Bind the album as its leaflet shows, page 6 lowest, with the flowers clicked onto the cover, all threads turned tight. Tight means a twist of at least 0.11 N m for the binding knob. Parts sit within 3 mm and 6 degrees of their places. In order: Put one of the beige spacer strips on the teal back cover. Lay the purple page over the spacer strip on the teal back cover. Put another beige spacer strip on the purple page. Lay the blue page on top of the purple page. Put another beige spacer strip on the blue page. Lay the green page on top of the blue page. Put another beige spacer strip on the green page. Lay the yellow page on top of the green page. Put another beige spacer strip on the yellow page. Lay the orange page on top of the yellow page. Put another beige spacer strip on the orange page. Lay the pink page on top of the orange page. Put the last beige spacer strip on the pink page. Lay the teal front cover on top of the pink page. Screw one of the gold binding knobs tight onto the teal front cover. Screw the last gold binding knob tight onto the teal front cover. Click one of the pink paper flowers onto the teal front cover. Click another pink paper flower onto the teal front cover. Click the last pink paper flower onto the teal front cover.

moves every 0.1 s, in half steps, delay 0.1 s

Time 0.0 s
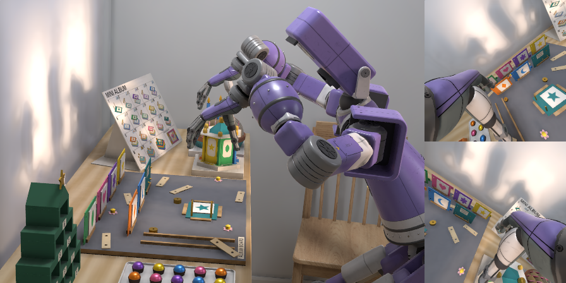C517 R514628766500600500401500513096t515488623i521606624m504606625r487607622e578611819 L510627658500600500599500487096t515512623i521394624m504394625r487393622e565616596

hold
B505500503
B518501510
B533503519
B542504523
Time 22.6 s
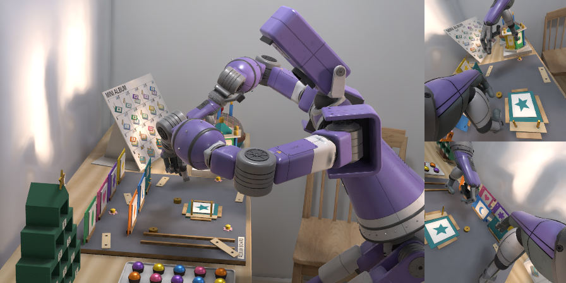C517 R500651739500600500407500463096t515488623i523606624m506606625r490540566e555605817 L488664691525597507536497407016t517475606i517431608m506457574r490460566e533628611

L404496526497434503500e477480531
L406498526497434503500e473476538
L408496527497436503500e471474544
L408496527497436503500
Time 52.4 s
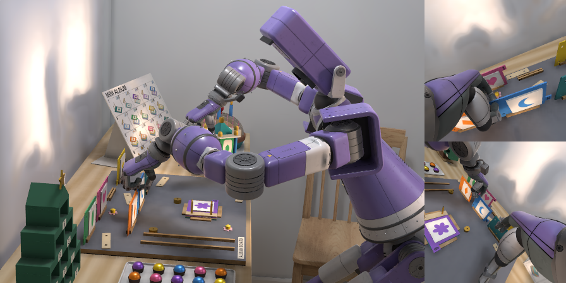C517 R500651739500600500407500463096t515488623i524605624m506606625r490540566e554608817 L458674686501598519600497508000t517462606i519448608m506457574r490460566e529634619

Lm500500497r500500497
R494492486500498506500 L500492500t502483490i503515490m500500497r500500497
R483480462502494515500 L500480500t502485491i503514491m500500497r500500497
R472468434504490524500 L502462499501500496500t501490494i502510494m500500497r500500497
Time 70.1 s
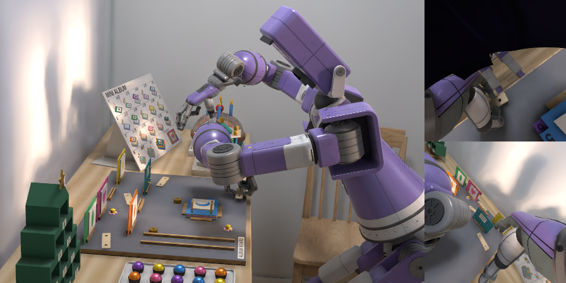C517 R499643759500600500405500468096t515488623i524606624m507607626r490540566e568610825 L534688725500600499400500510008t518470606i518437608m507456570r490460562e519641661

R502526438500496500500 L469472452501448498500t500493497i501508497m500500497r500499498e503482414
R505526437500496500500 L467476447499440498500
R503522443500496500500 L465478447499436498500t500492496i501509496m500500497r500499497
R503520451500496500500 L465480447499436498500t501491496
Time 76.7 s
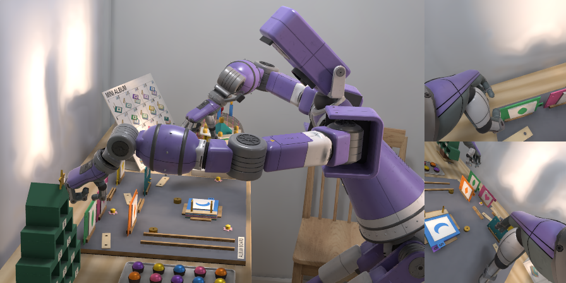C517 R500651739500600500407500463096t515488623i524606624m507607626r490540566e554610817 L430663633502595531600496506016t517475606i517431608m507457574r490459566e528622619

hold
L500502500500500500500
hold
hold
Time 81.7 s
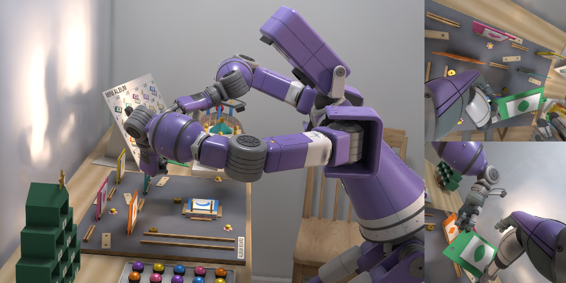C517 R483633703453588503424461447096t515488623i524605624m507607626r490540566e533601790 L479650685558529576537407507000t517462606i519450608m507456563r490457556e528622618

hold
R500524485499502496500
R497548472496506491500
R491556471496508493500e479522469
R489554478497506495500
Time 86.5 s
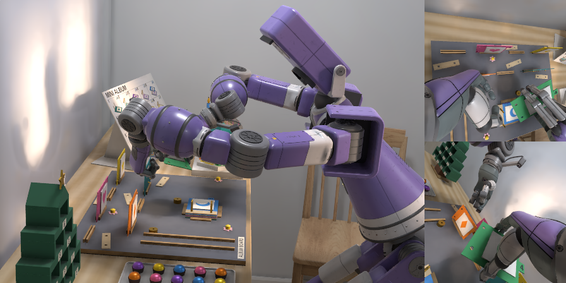C517 R484650696463593505415468459087t515495625i523597626m506596625r490543555e527609780 L476648670567549556563423493006t517468607i518438608m506457574r490459566e529619617

R558534491502542476500 L511498476497550549500e523490467
R560536492502544476500 L512498478497548549500e526494464
R558536493502542476500e488512437 L513496476497548549500
R547540494501534480500e495498451 L513498476495548548500
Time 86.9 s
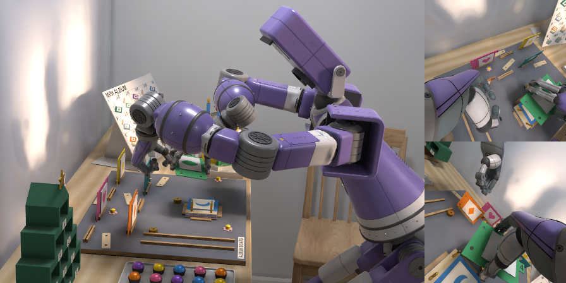C517 R496658695482597514402484486087t515495625i523597626m506596625r490543555e524610768 L477648664559575530580449468006t517468607i518438608m506457574r490459566e534618610

R534546497502524486500e497500466 L513500475495550548500
R519544497502514492500e498508479 L513498475498548547500
R509544498501506496500 L515502475498546545500
R502530499501502498500 L515500477497544543500
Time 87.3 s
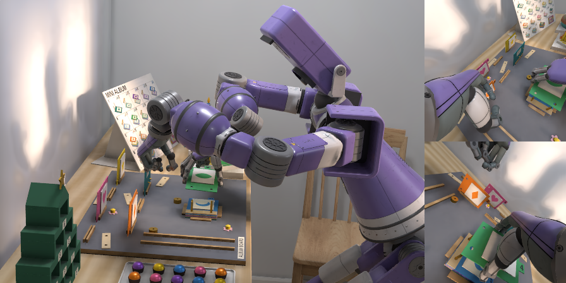C517 R505667695496598518400495505087t515495625i523597626m506596625r490543555e523611760 L479649657536593510576477440006t517468607i518438608m506457574r490459566e541619602

L512504478496540538500
L509500482497532532500
L508500486499526527500
L507500489499518518500
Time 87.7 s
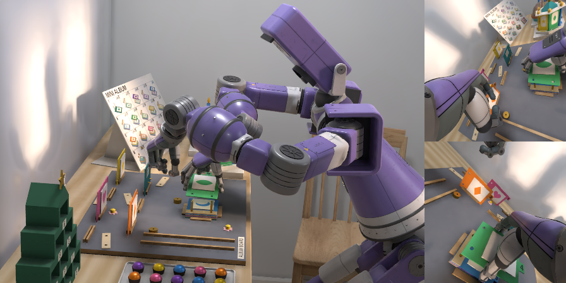C517 R505671694497598518400496506087t515495625i523597626m506596625r490543555e523614759 L481649652508600500559495420006t517468607i518438608m506457574r490459566e550621595

hold
L500500500500502500500
hold
hold
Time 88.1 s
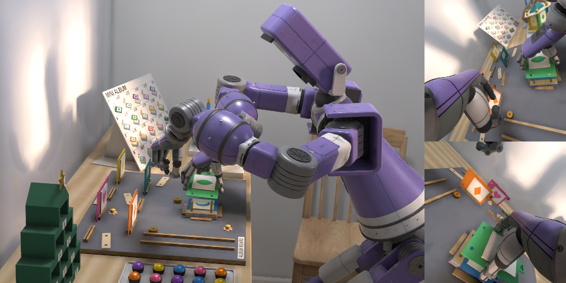C517 R505671694497598518400496506087t515495625i523597626m506596625r490543555e523614759 L481649651500600500553500415006t517468607i518438608m506457574r490459566e553621593

R499514502493498496500i501495500m499496500 Le498506499
R499526504489496495500
R499522504493496496500
R499510502
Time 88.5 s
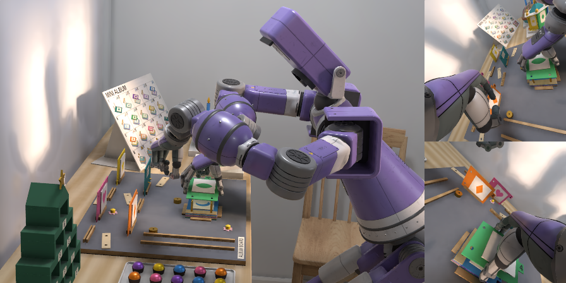C517 R505674695499599514400499504086t515495625i524597625m506596625r490543555e523617762 L481649651500600500553499415006t517468607i518438608m506457574r490459566e552622593

R501512498
R501510498
R501508498
R500508500
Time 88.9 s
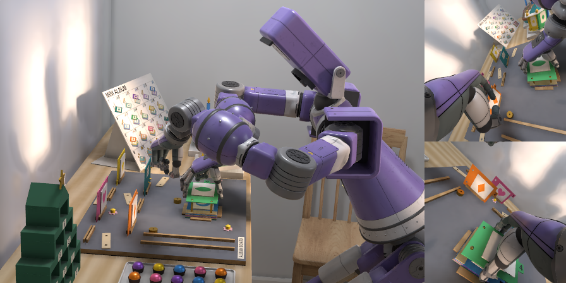C517 R505676695499599513400499504086t515495625i524597625m506595625r490543555e523619763 L481649651500600500553500415006t517468607i518438608m506457574r490459566e552622593

hold
R499504502498500499500
R501504504494500500500
R501506504489500501500
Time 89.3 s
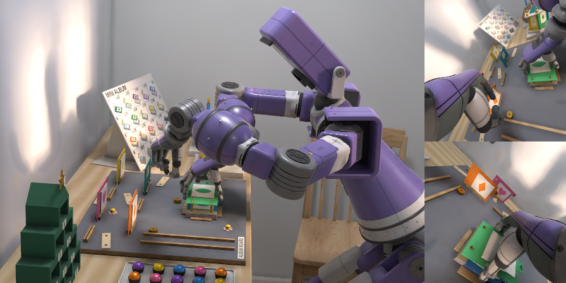C517 R505678695500599512400499504086t515495625i524597625m506595625r490543555e523620763 L481649651500600500553500415006t517468607i518438608m506457574r490459566e552622593

R499508504485500500500
R499510502483500502500e505510526
R499508502489500501500
hold
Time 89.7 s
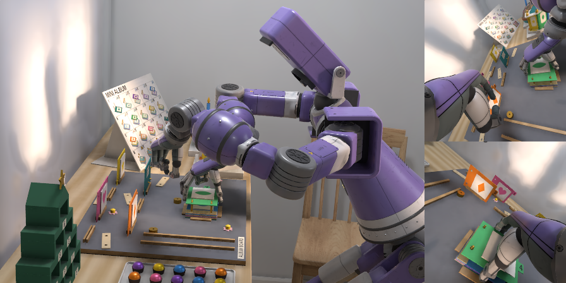C517 R505679695499600502400499504086t515495625i524597625m506595625r490543555e523622768 L481649651500600500553500415006t517468607i518438608m506457574r490459566e552622593

Rt501507501i499495501m500497500
hold
R500500500
R500510500498502499500t500509501i499493501m500495500
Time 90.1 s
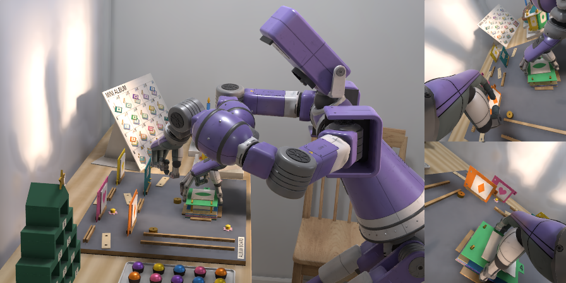C517 R505680695499600501400499503086t516495625i524597625m506595625r490543555e524622769 L481649651500600500553500415006t517468607i518438608m506457574r490459566e552622593

R500520500
R500524500
R502522499499500498500
R502512501
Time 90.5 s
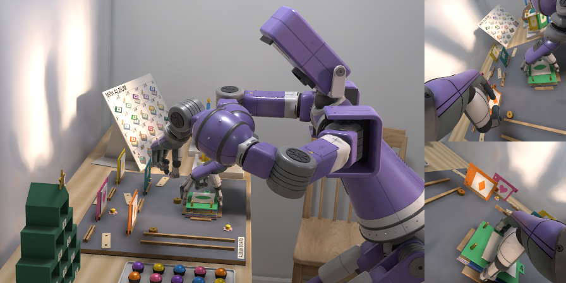C517 R505683695499600500400499504085t516495624i523596625m506594625r490543555e524625769 L481649651500600500553500415006t517468607i518438608m506457574r490459566e552622593

hold
R500502500
R500502500500500500500
Rt500507501i500496500m500497500 Lt500503500i499498499
R500504500t500502500i500499500m500499500 Lt500508500i499492499
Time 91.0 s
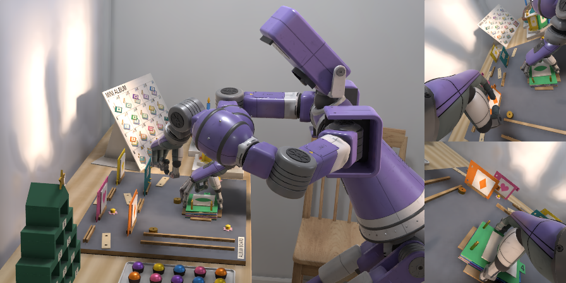C517 R505685695500600499400500504085t516495624i523596625m506594625r490543555e524626769 L481649651500600500553500415006t517468607i518438608m506457574r490459566e552622593

Rt500499500i500501500m500501500
R500504500t500499500i500501500m500501500
Rt500498500i500502500m500502500
R500488500t500498500i500502500m500502500
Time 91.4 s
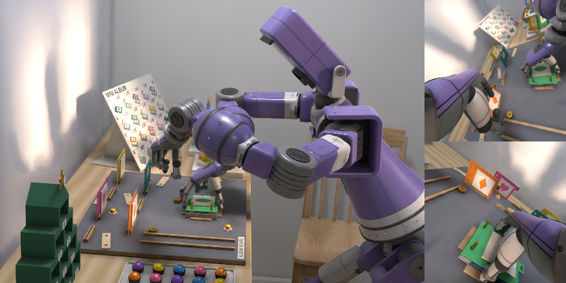C517 R505685695500600499400500504089t515493624i523597625m506596625r490543555e524626769 L481649651500600500553500415017t517476607i517430607m506457574r490459566e552622593

R502470501t500496499i500503501m500507500r500499502
R501448504t500496499i500507499m500510500r500499505e500466506
R500432516m500508500r500498508e504456518 L501500504
R499426548500498500500r500498506e514456549 L498504529498494501500
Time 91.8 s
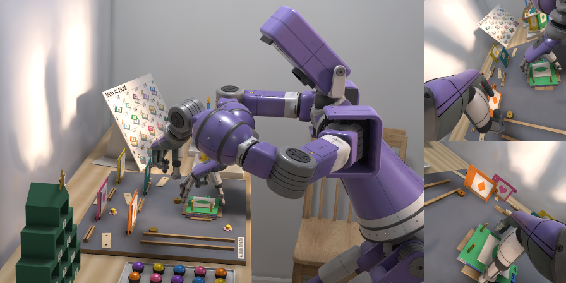C517 R505679695500600499400500504096t515489623i523603625m506603625r490542557e524622770 L481649651500600500553500415017t517476607i517430607m506457574r490459566e552622593

R501432579500496500500r500499505e527462584 L496508561497488503500
R500440598500496500500e540466604 L492512591495480505500
R500444606500494500500r500500502e555468610 L491516609493476504500
R501446610501494498500 L491518624492474506500e432504560
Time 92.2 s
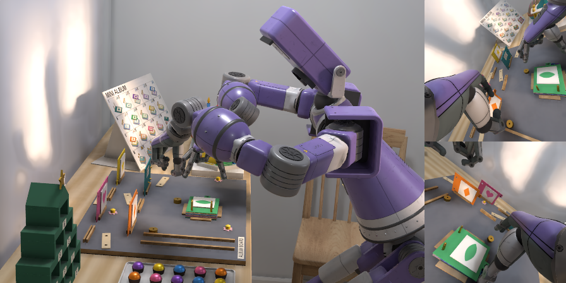C517 R505664710499600499400499502096t515487623i523602625m506607625r490540565e529614786 L480651663499600497560498420018t517476607i517430607m506457574r490459566e547621597

R501450610501496498500r500500501 L490518628492472506500
R500450608501496498500 L490518628494472507500
R499446610502494501500 L490516630494472507500
R501448610 L490518628492472506500e433490617
